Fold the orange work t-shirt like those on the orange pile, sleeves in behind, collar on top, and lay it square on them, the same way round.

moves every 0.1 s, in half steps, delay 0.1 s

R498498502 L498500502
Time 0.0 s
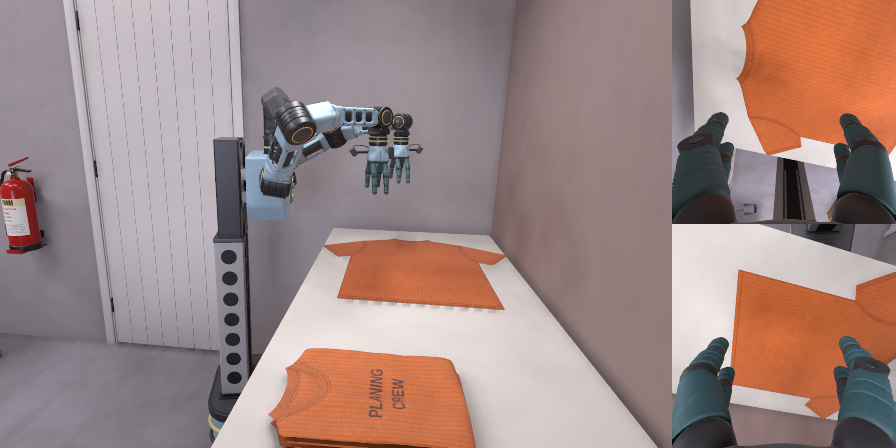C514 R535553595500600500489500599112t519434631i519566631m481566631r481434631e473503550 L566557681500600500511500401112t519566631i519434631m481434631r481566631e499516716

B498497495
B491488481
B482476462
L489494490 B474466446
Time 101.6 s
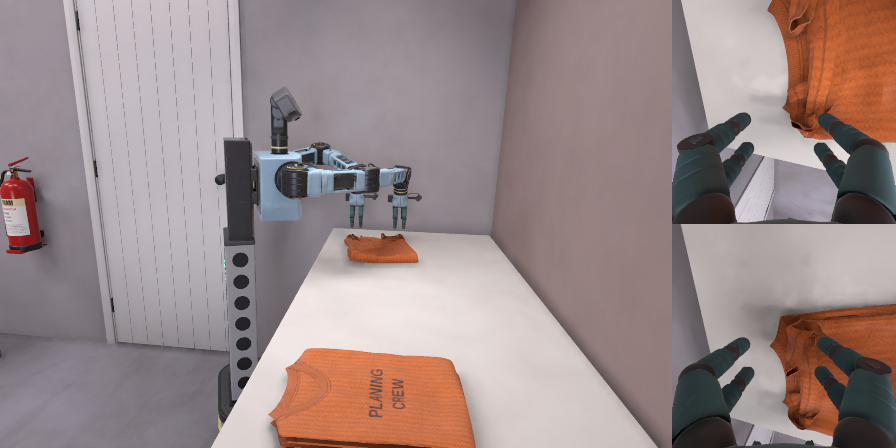C514 R572608706503597523491524403070t518457631i519543631m481543631r481458631e529552628 L526608710503597524491524403070t519543631i519458631m481458631r481543631e482540760

hold
hold
R500498486t500506500i500494500m500494500r500506500 L499500484t500495500i500505500m500505500r500495500
R500498476t500503500i500495500m500495500r500505500 L497500469498498500500t500498500i500504500m500504500r500496500
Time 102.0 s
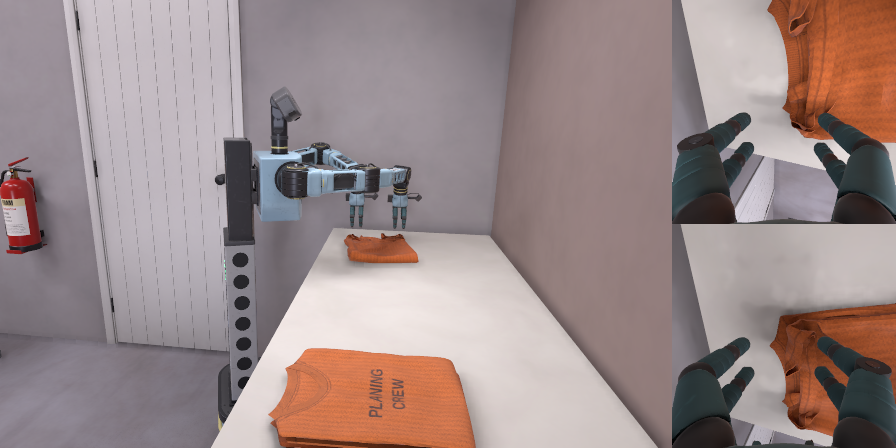C514 R572608706503597523491524403069t519457631i519543631m481543631r481458631e529552628 L526608710503597524492524403069t519543631i519458631m481458631r481543631e482540760

R502498462500498500500t500514499i500479498m500479498r500521498 L498500453t500487499i500520498m500520498r500480498
R502500454498496500500t500505500i500495500m500495500r500505500 L497498443498496502500t500495500i500505500m500504500r500496500
R503500446498494502500t500505500i500497500m500497500r500503500 L498498437498496502500t500495500i500504500m500504500r500496500
R502500441 L497500431498494502500t500498500i500498500
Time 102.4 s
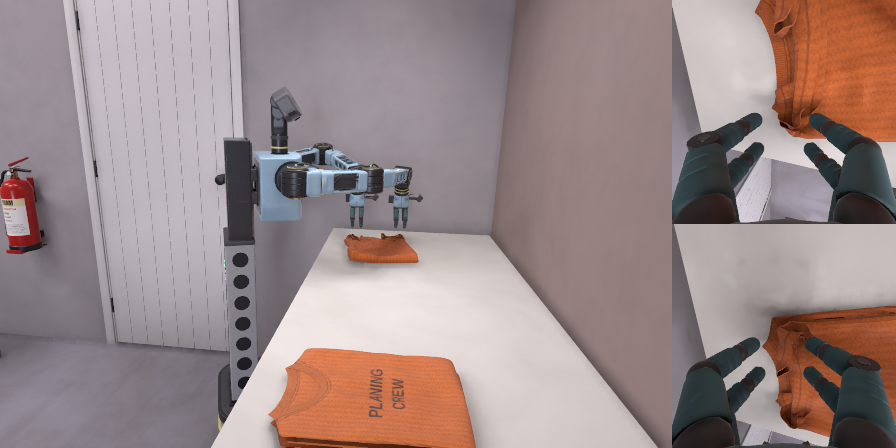C514 R572608701503597523493523403047t519467631i519530631m481531631r481470631e531551622 L526608704503597523493523403049t519534631i519469631m481469631r481532631e486541757

R502500438498494502500r500499500 L498500427t500498500e540496452
R503500436498494502500 L497500422496494499500
R503500432496494501500 L497500418496494499500
R504500430496494501500 L498502416496494499500
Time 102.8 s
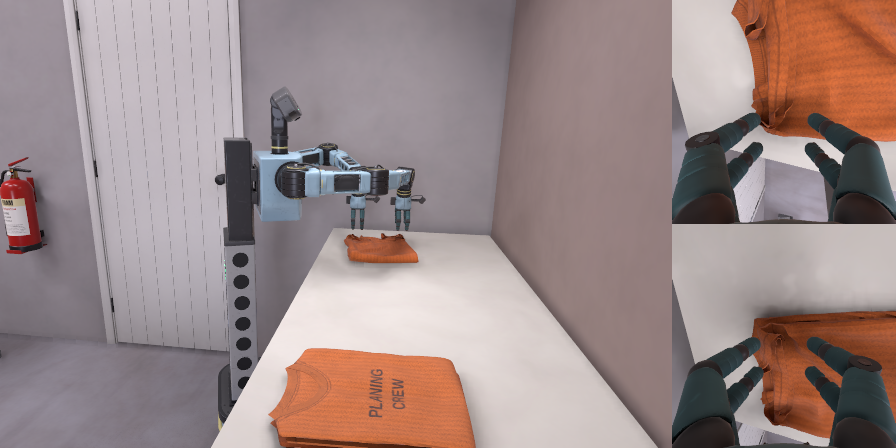C514 R573608691502598522495522403047t519468631i519532631m481532631r481468631e535551613 L526608693502598522495522403048t519532631i519468631m481468631r481532631e492540750

R502502427496494501500e512492439 L498502415496494499500
R502502425496494501500 L498502415496494499500
R502502425496492501500 L498502415496494499500
R500504425 L496504414496494501500
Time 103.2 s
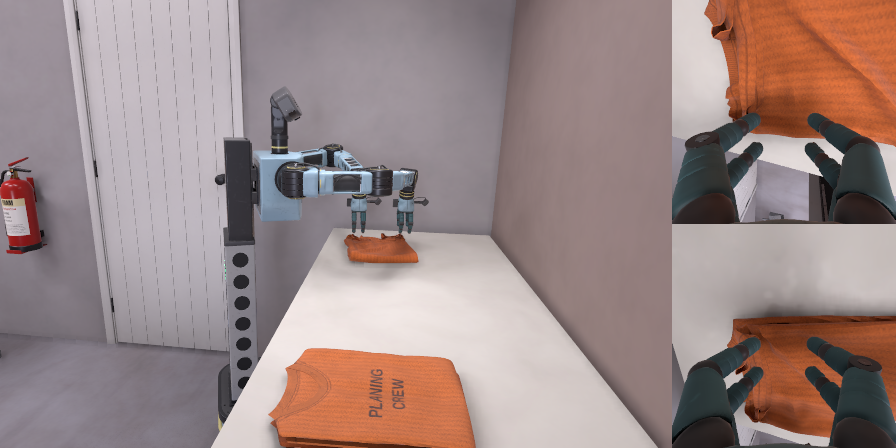C514 R574609681501598520498520402047t519468631i519532631m481532631r481468631e537550603 L526609680501598520499520402048t519532631i519468631m481468631r481532631e498541740

R502504425496492501500 L498504416496494501500
R500504425 L497504418496492501500
R500504427496494501500 L497506420496494499500
R500506429496494499500 L497506422496494499500
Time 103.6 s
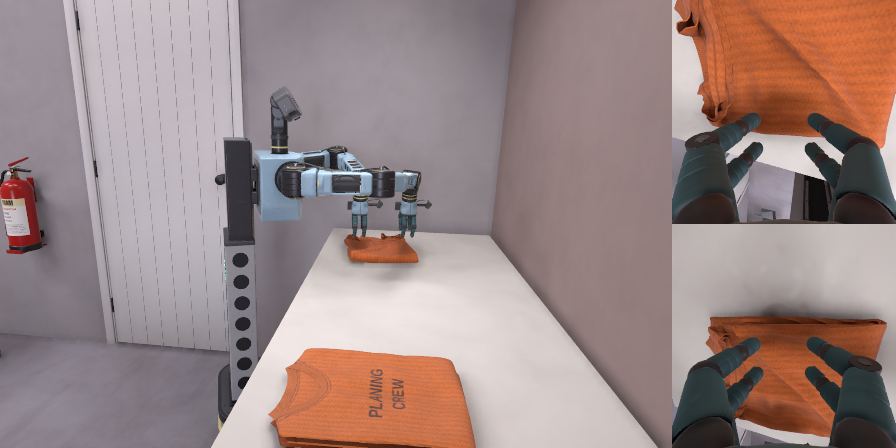C514 R575610669500598518502518402047t519468631i519532631m481532631r481468631e537550593 L526610667499598519502519402048t519532631i519468631m481468631r481532631e502542730

R499508431 L496508426
R499512433 L497512431496498499500
R498514437 L497516435
R498518441498500502500 L498518439
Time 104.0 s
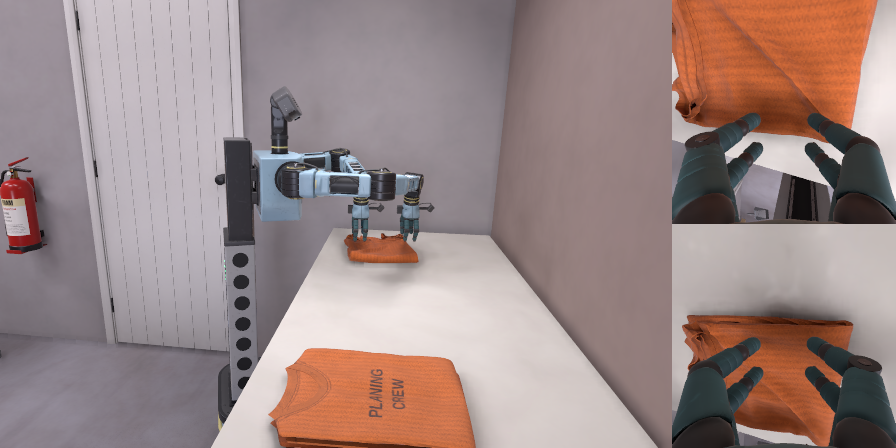C514 R575611658500599517504517402047t519468631i519532631m481532631r481468631e537550584 L526611656499598517504517402048t519532631i519468631m481468631r481532631e505544720

R497520445 L497520445
R496520449 L498520451
R496520453498500500500 L497520455496500497500
R497518457 L497520459
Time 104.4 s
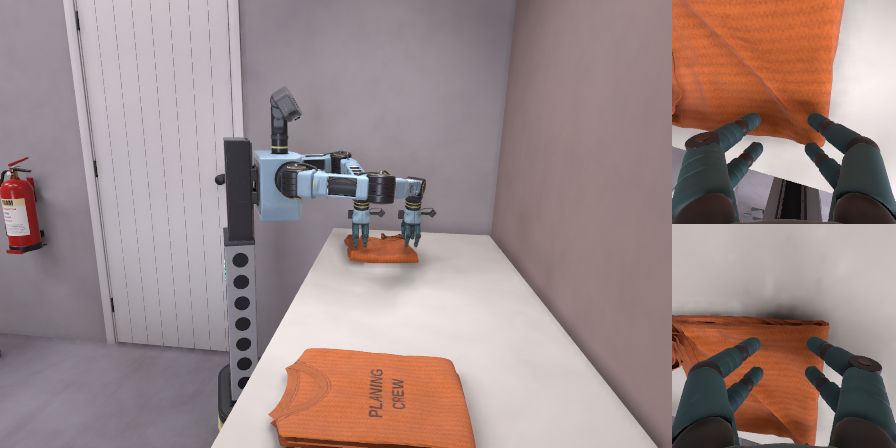C514 R575614650499599517504517401047t519468631i519532631m481532631r481468631e535551577 L526614647499599517504517402048t519532631i519468631m481468631r481532631e506546711

R496518463498500500500 L498518465
R497516469 L497514471498500500500
R497510479 L497510481
hold
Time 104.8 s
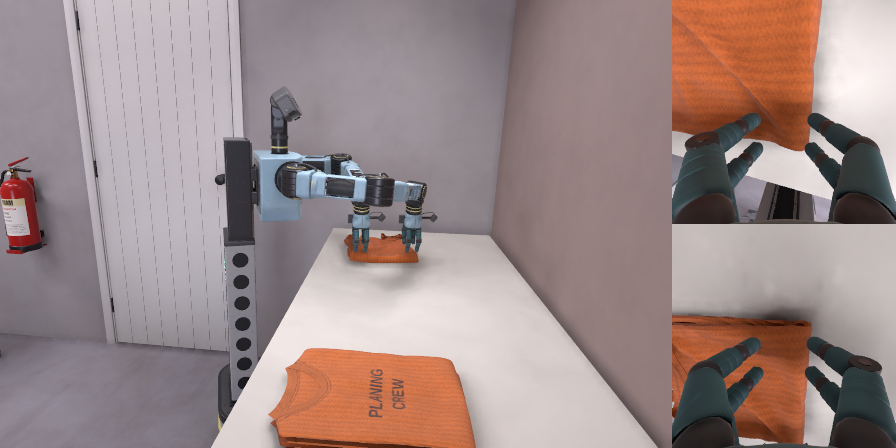C514 R575617644499599516504516401047t519468631i519532631m481532631r481468631e534552572 L526617642499599516504516401048t519532631i519468631m481468631r481532631e506548706

hold
L498500500
hold
hold
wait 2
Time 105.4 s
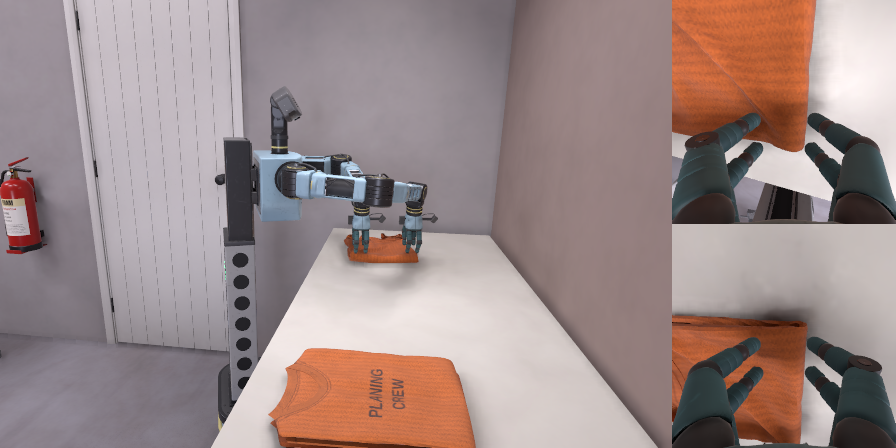C514 R575618643499599516504516401047t519468631i519532631m481532631r481468631e533553571 L526618640499599515504515401048t519532631i519468631m481468631r481532631e506549705

R497498504 L497498504
R497498506 L497498506
hold
hold
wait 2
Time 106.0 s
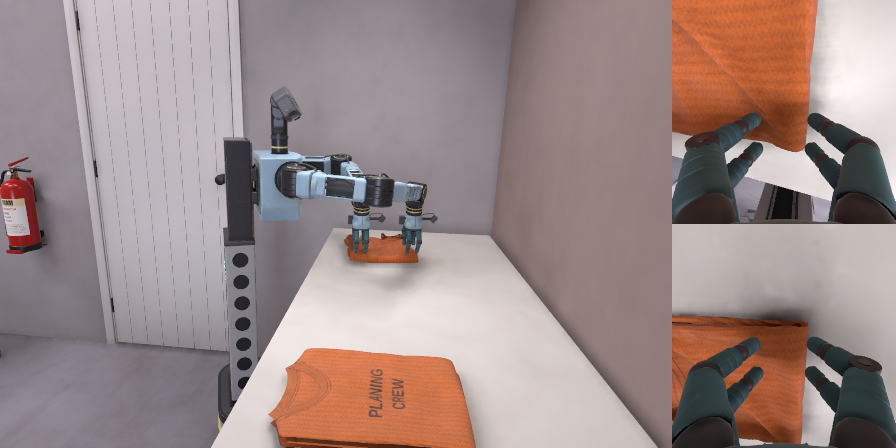C514 R575617643499599516504516401047t519468631i519532631m481532631r481468631e533553571 L526618641499599515504515401048t519532631i519468631m481468631r481532631e506549705

R496502501 L498504502
R496506501498500500500 L498508502
R494512501 L496512501
R494516499 L496514499498500500500
R494518499498500500500 L496518499
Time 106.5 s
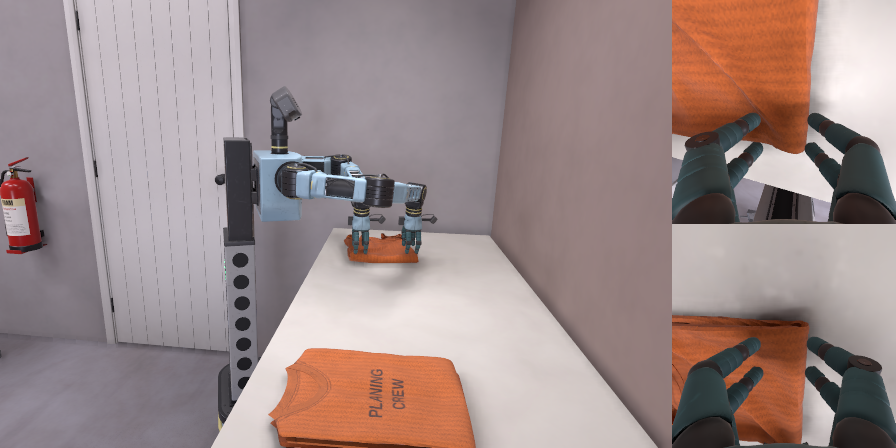C514 R574619643499599515504515401047t519468631i519532631m481532631r481468631e534553571 L526619641499599515504515401048t519532631i519468631m481468631r481532631e506549705

R494520499 L496520499
R494522499498500500500 L496522501498500500500
R492522501 L496522501
R492524501498500500500 L496524501498500500500
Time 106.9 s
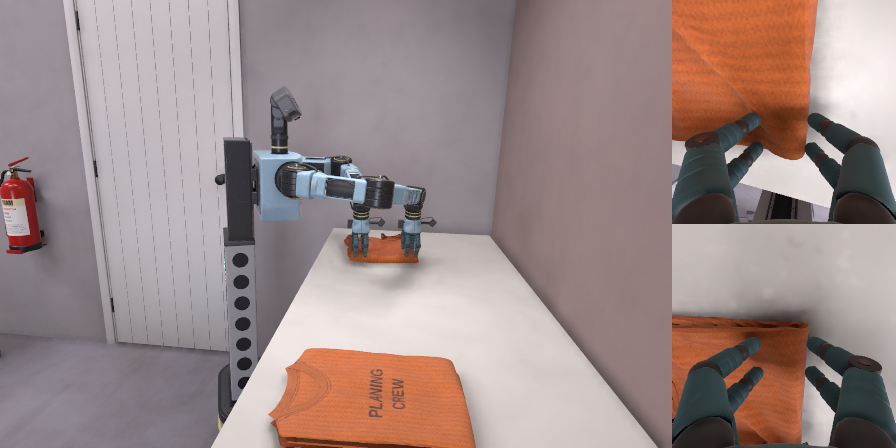C514 R574622643499599514504514401047t519468631i519532631m481532631r481468631e534554572 L525622641499599514504514401048t519532631i519468631m481468631r481532631e506551705

R492524501498500500500 L496524499
R492524499 L496524499498500500500
R494522499498500500500 L496522499
R494520499 L496522499496500499500
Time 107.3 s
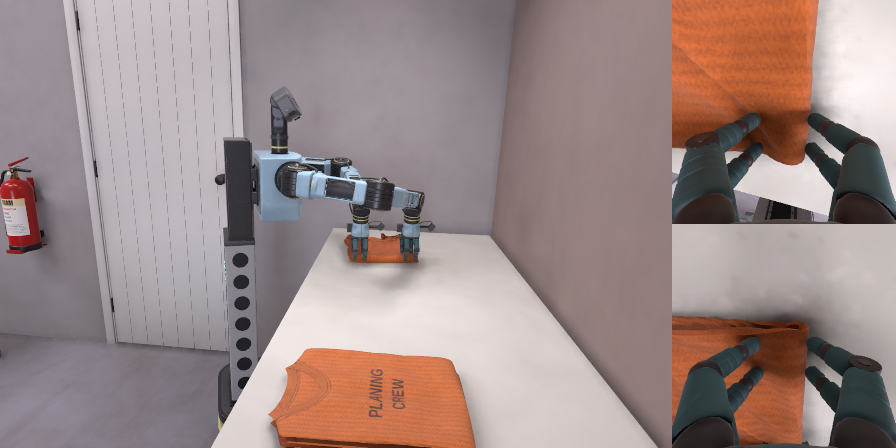C514 R573626643499599514504514401047t519468631i519532631m481532631r481468631e534556572 L525626641499599514504514401048t519532631i519468631m481468631r481532631e506553705

R494518501498500500500 L496520501
R494516501 L496518501
R494514501498500500500 L498514502
L498510502m500499500
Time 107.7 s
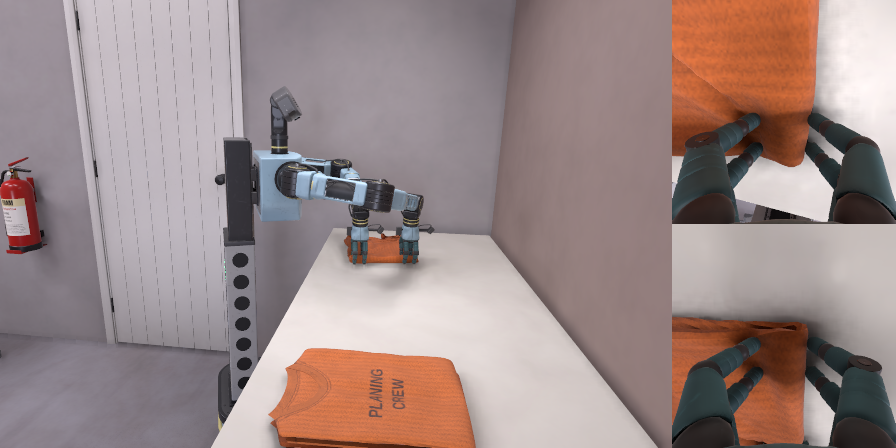C514 R572629643499599513504513401047t519468631i519532631m481532631r481468631e534557572 L525629640499599512504512401048t519532631i519468631m481468631r481532631e506554705

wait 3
L498504502m500501500
Li500500501r500501500
Ri500501500
hold
Rt500502500i500498500m500498500r500502500 Lt500498500i500503500m500503500r500498500
R498502502t500506500i500490499m500490499r500510499 Lt500494499i500510498m500509498r500491498
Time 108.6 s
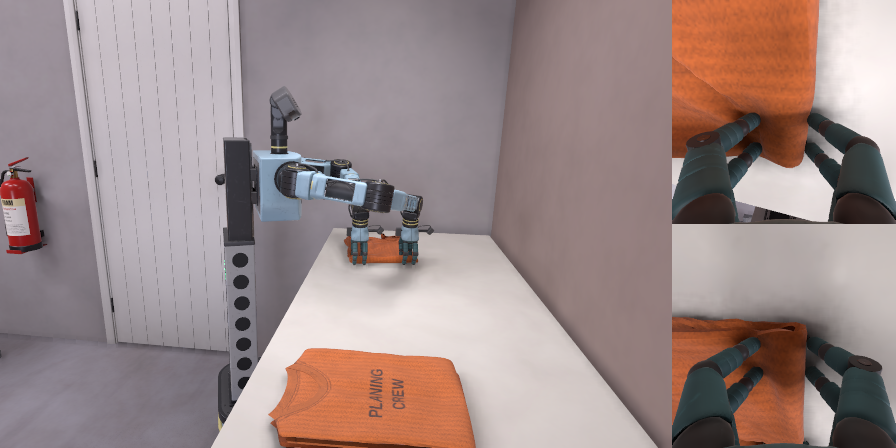C514 R572629643500599513504513401047t519468631i519532631m481532631r481468631e534557572 L525629640499599512504512401048t519532631i519468631m481467631r481532631e506555705

R497502504500500500500t500515496i500477494m500477494r500523494 L497504504t500485497i500522495m500522495r500478495
R497502504502500500500t500525491i500464485m500464485r500537485 L497504506502500500500t500476492i500536486m500536487r500465486
R499502506t500526490i500466483m500466483r500536483 L497502506t500475490i500537482m500538483r500464483
R499502506504500501500t500516495i500480491m500480491r500522490 L499502506504500501500t500483494i500525488m500525489r500477489
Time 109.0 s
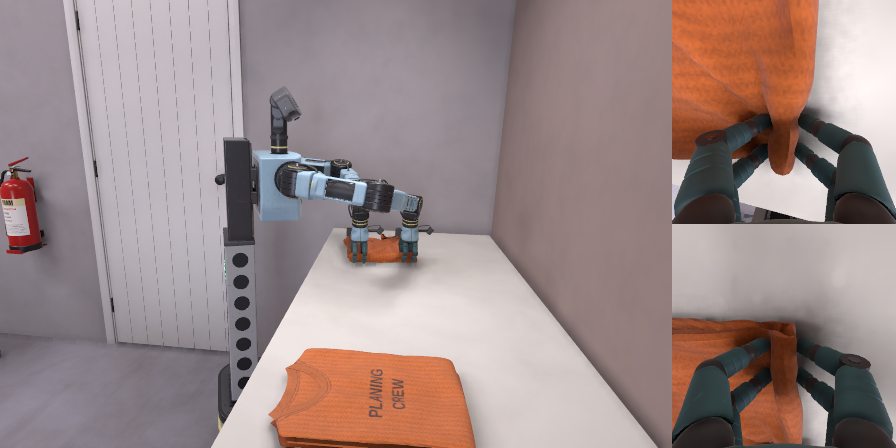C514 R572629643499599513504513401014t519482627i519512626m481512626r481486627e534557572 L525630641499599513504513401016t519517628i519485628m481484627r481513627e506555705

R499502508t500509499i500489497m500488496r500514496 L499502508504500499500t500491498i500516494m500516494r500485494
R499502508504500499500t500506500i500492498m500491498r500510497 L498504510506500499500t500494500i500512496m500513496r500488497
R498502510506500499500t500492504i500509504m500507504r500493504 L498504510t500508504i500495503m500495503r500505503
R498504510506500499500t500498502i500500502m500500502r500500502 L498504512506500501500t500503502i500500501m500500501r500500501
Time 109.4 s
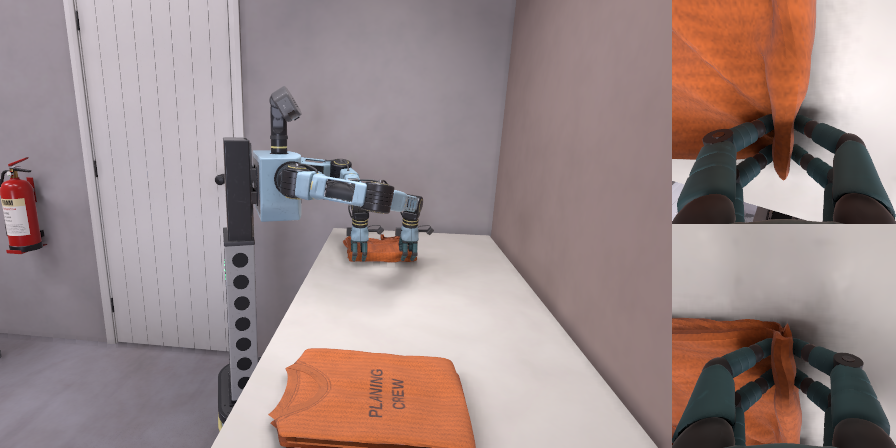C514 R572629644499599515504515401008t518486628i519511627m481512627r481488627e533557572 L525629641500599515504515401010t519514628i519488628m481487628r481512627e506555705

R498504510508500501500t500503500i500493499m500493499r500507499 L498504510506500501500t500496499i500507498m500507498r500493498
R498504510508500501500t500512496i500480492m500481493r500518493 L498504510508500501500t500486495i500519492m500519492r500481492
R498504510508500501500t500517493i500473486m500474487r500525487 L496504510510500500500t500479490i500528484m500529484r500470483
R499504508510500500500t500524487i500466476m500465476r500534476 L496504510510500500500t500476487i500534477m500535477r500465476
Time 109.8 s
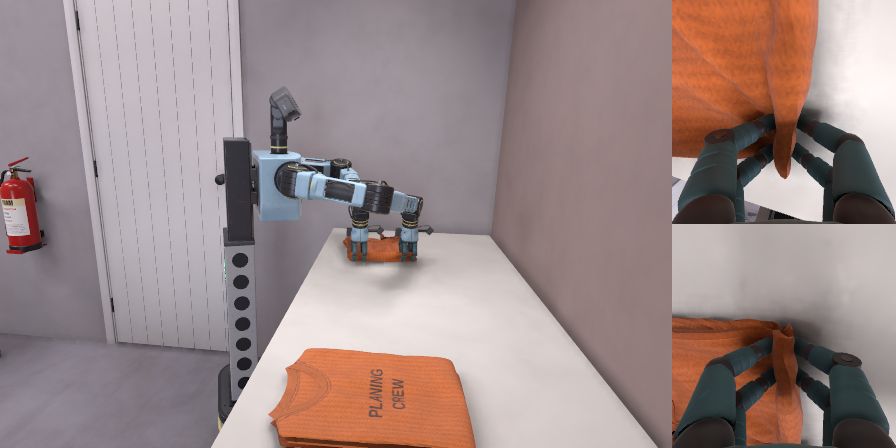C514 R572629645499598519504519402009t518485629i519511629m481512629r481489629e533558572 L525629643499598518504518402011t519515629i519488628m481487628r481513629e506554704

R499502508510500500500t500524487i500465475m500464475r500536475 L496504510510500500500t500477487i500534476r500465476
Rt500524487 L499504508508500501500t500478488
Rm500465475
R499502504502500500500
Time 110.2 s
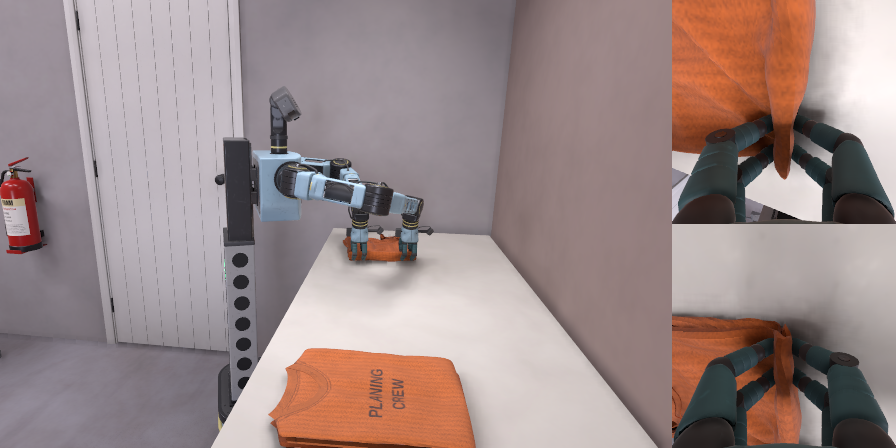C514 R572629646499597524504524403006t518487629i519509629m481510629r481490629e533559570 L525629644499597523505523403007t519512628i519489628m481489628r481511628e506554702

L497506504
hold
hold
R498502502
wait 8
R499496504 L497498506
R499488506 L497492508
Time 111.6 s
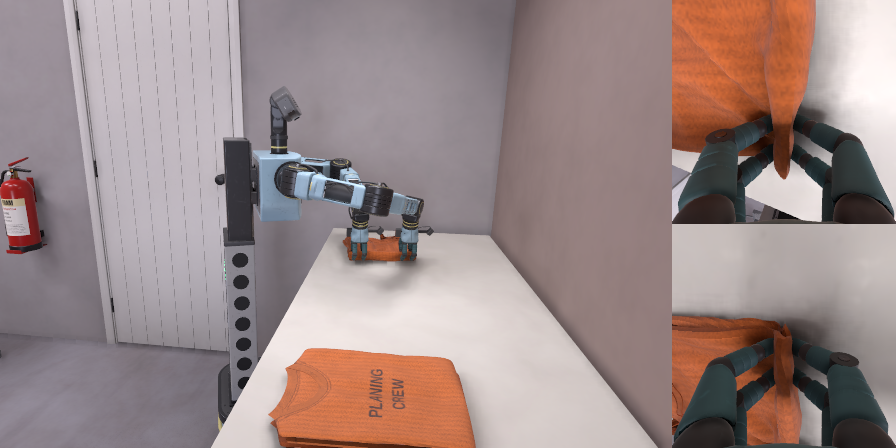C514 R572629646499597525504525403006t518487629i519509629m481510629r481490629e532559570 L525629644499597524504524403007t519512627i519489628m481489628r481511628e506554702

R499480508498498500500 L497484508
R497472508 L496476510498500500500m500534476
R497466508496500499500 L496468510
R497462508i500466475e505480507 L496462510496500499500i500535476
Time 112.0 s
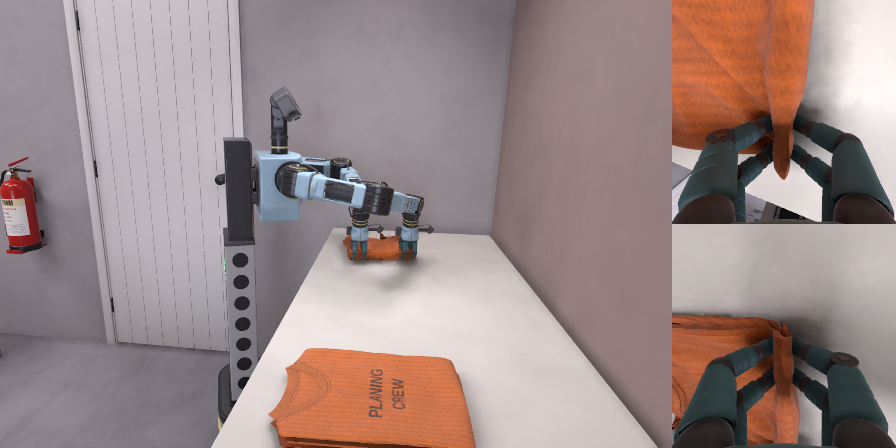C514 R572627647499597524504524403006t518487629i519509629m481510629r481490629e533558570 L525627645499597524504524403007t519512627i519489628m481489628r481511628e506553703

R496460510e505476507 L496458510
R496456510496500499500 L496456512
R496452512 L496454513496500499500
R496450513496500499500 L498450514
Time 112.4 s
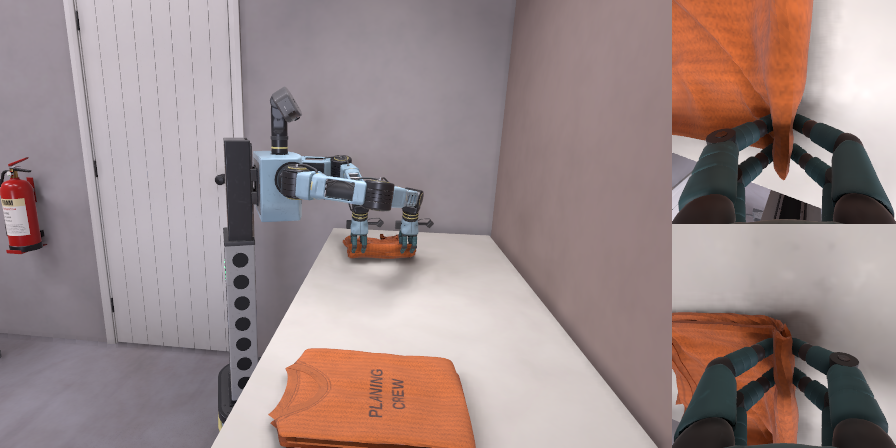C514 R572621648499597522504522403006t518487629i519509629m481510629r481490629e533554571 L524621646499597522505522403007t519512628i519489628m481489628r481511628e506549707

R495448515496500499500 L495448515496502499500
R497446516496500499500 L497446516
R497442518496500501500 L497444518496502501500
R497440520496500501500 L497442520496500501500
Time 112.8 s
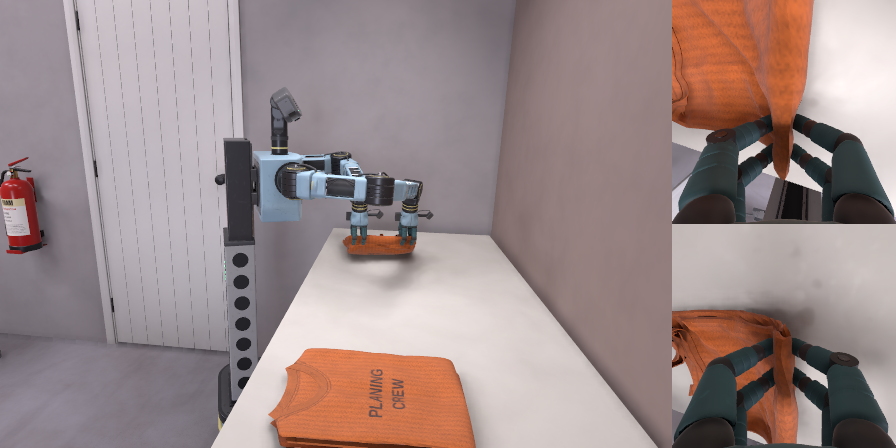C514 R572613650500598520504520402006t518487629i519509629m481510629r481490629e534551573 L524613648500598520504520402007t519512628i519489628m481489628r481511628e506545711

R496440524496500501500 L496440524496500501500
R498438526494500499500 L498440526496500499500
R497436528 L497438528496500499500
R497436528496500499500 L497436528496500499500
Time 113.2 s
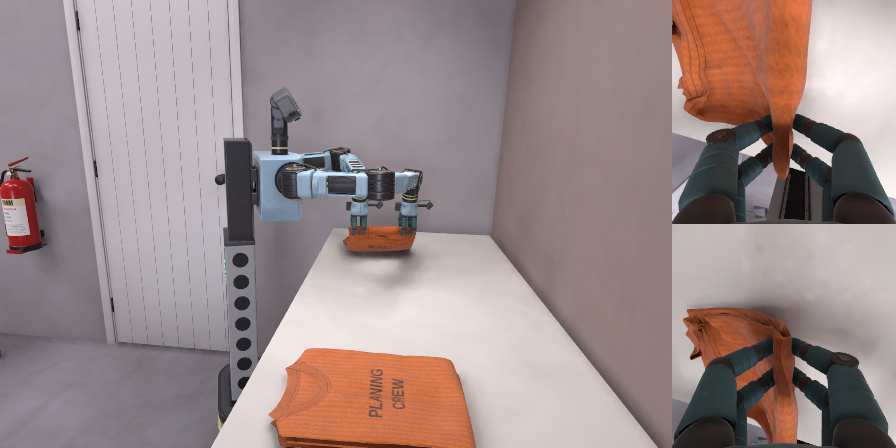C514 R572604654499598518504518402006t518487629i519509629m481510629r481490629e535547577 L524604652499598518504518402007t519512628i519489628m481489628r481511628e505541716

R497436528496500499500 L497434530496500499500m500534476
R497434528494500499500 L495434528496500501500
R497432530 L497434528496500501500
R497432528494500499500 L495434528496500501500
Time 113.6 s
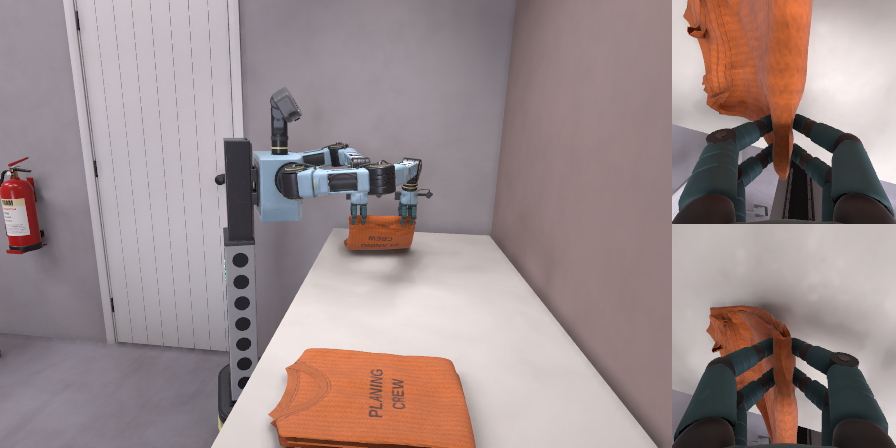C514 R572596657499599516504516401006t518487629i519509629m481510629r481490629e536544581 L524595655500599516504516401007t519512628i519489628m481489628r481511628e504538720

R496432524r500535475 L496434524496500499500
R495432519496500499500 L496432522496500499500
R493432515496500499500 L495432515496500499500
R494432511494500499500 L494432511496500499500e488468514
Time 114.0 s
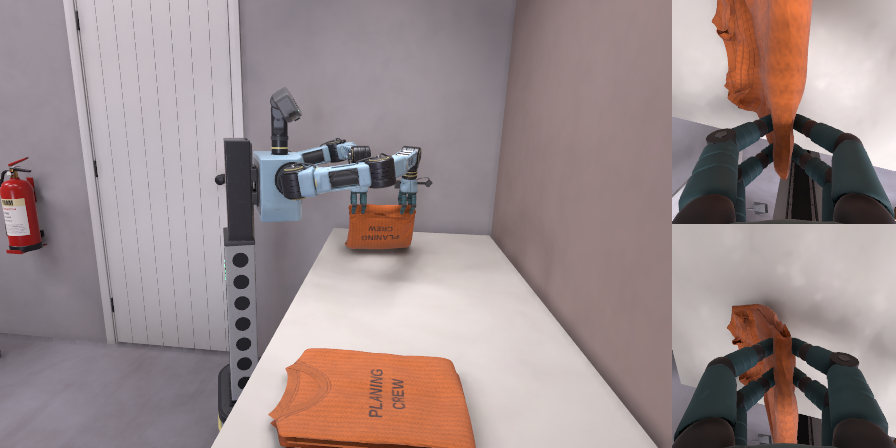C514 R571585661499599514504514401006t518487629i519509629m481510629r481490629e536539586 L524585659500599513504513401007t519512628i519489628m481489628r481511628e502534725

R494432509 L494432509496500499500m500534476r500465476e484458512
R495432507494500499500 L493432507494502499500e480448509
R493432505 L493432507e480452509
R493432503494502499500 L493434507496502501500e483460507
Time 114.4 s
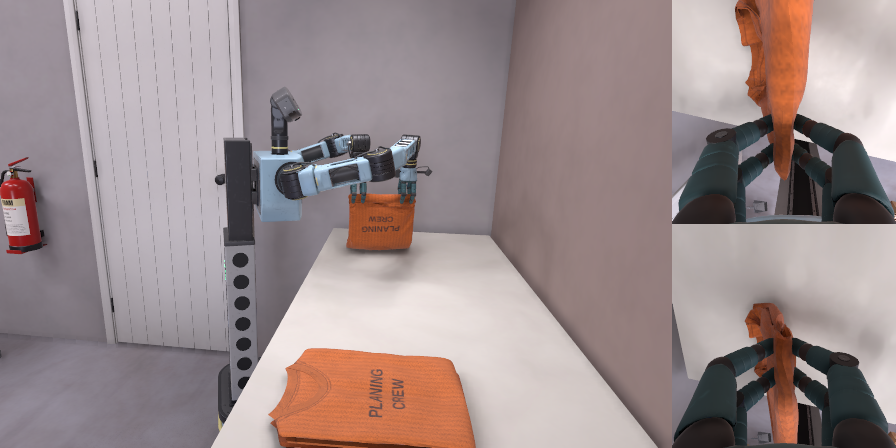C514 R571574662500599511504511401006t518487629i519509629m481511629r481490629e535533591 L524574661500599511504511401007t519512628i519489628m481489628r481511628e499526727

R493434503 L493436507496502501500e481460505
R493436503496502501500 L493436507496502501500e477456504
R494438501496502501500i500465474 L493438507496504499500e477460504
R492440501496504499500 L493440507496504499500
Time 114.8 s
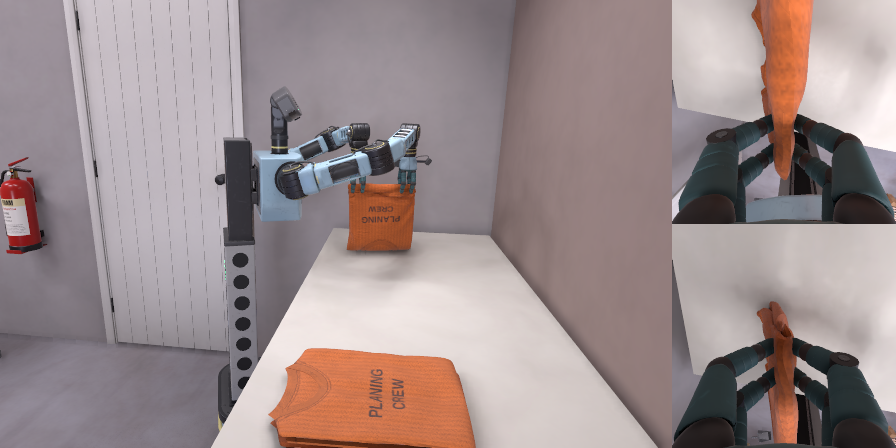C514 R571565663500600509503509400006t518487629i519509629m481511629r481490629e534529593 L523565661500600509503509400007t519512628i519489628m481489628r481511629e497521728

R492442501496504499500 L493442505496504499500
R492444501496504499500 L493444505496504499500e484472501
R494446499 L493446505496504501500e478464500
R494450499496502499500 L493450505
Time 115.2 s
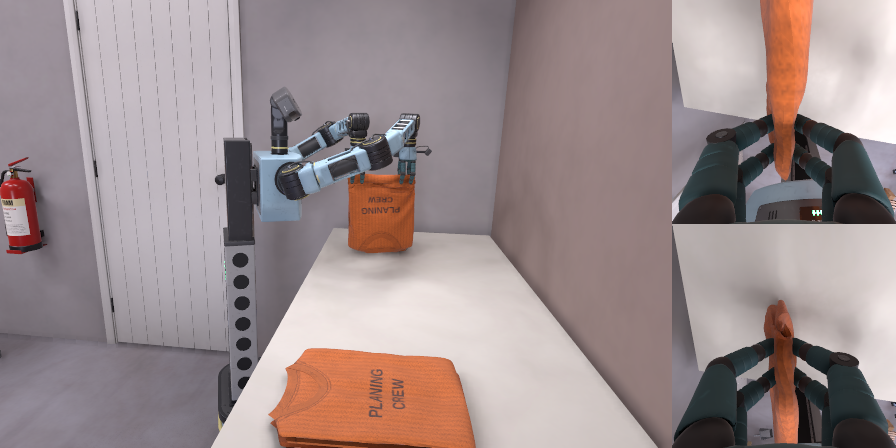C514 R570555663500600507501507400006t518487629i519509629m481511629r481490629e532524597 L522555662500600506501506400007t519512628i519489628m481489628r481511629e493515728

R492454499496502499500m500464474 L493452505496504499500
R492456499496502499500e484472522 L493456505
R494460499496504499500e484470522 L495460505496504499500e488484500
R494462499e483470519 L495464503e486480498
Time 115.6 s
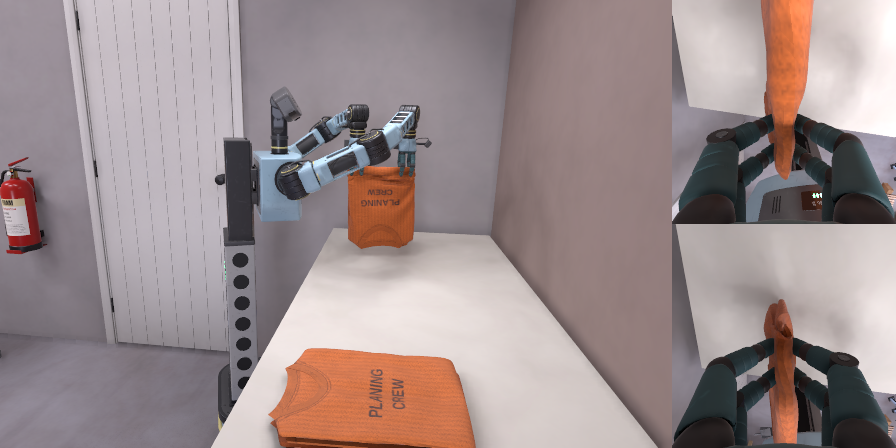C514 R569549663500600505500505400006t518487629i519509629m481511629r481490629e531522599 L522549663500600505499505400007t519512628i519489628m481489628r481512629e491512728

R494466499 L495468503e484478497
R494472499498502500500 L494472501498502500500e484480497
R496480499 L496480501e488486498
hold
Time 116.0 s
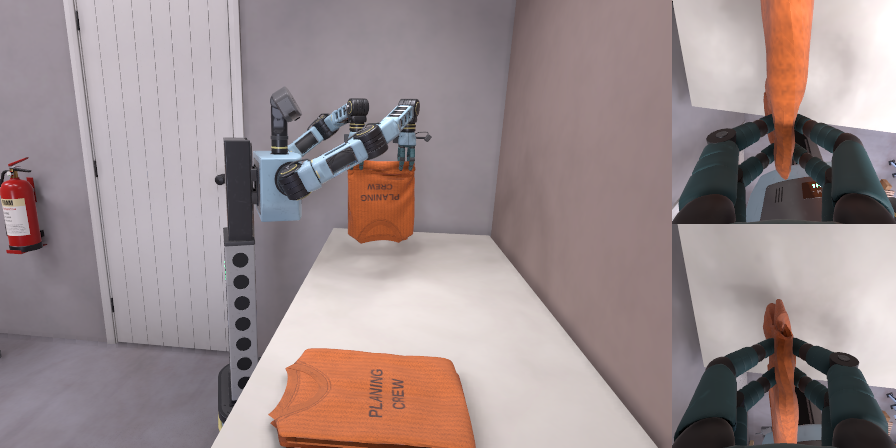C514 R569544662500600504498504400006t518488629i519509629m481511629r481490629e529517602 L521544663500600504498504400007t519512628i519489628m481489628r481512629e489509728

hold
hold
hold
hold
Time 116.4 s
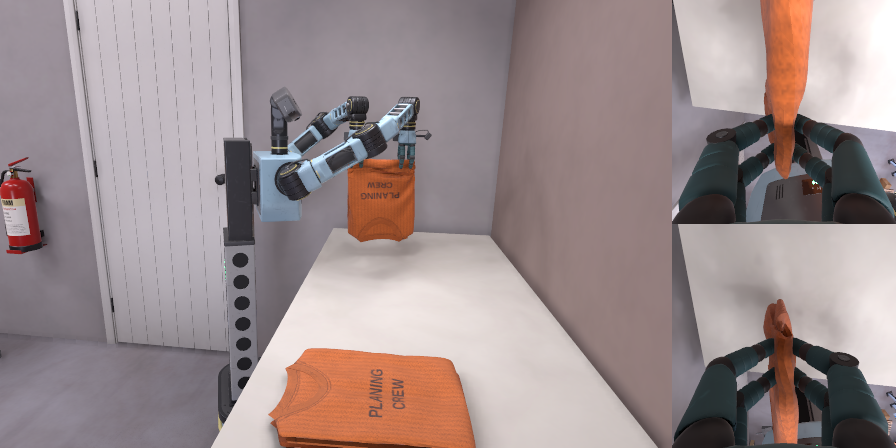C514 R569543662500600503498503400006t518488629i519509629m481511629r481490629e528517603 L521543664500600503498503400007t519512628i519489628m481489628r481512629e488508728

hold
R496500497 L496498499
hold
hold
R496498499
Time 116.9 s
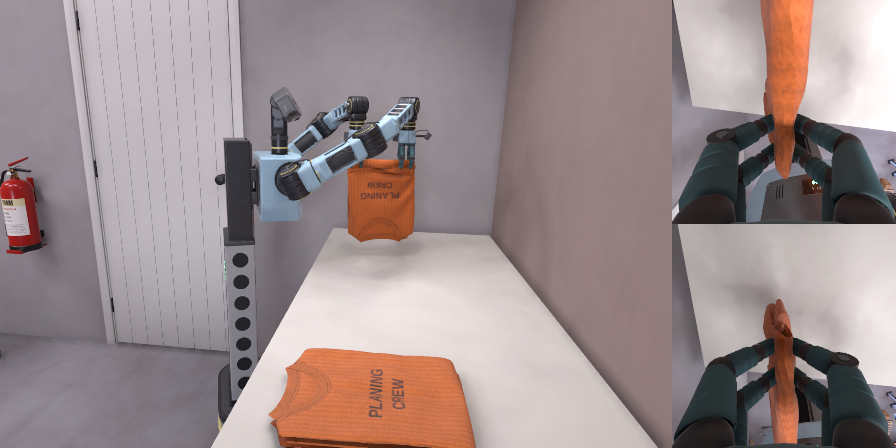C514 R569543662500600503498503400006t518488629i519509629m481511629r481490629e528517602 L521543663500600503498503400007t519512628i519489628m481489628r481512629e488507728

L496500499
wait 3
R495498493500504500500 L496498499500504500500
R494498487500506500500e498492488 L494498499500508500500
R491498480500510500500e496488477 L492498499500510500500
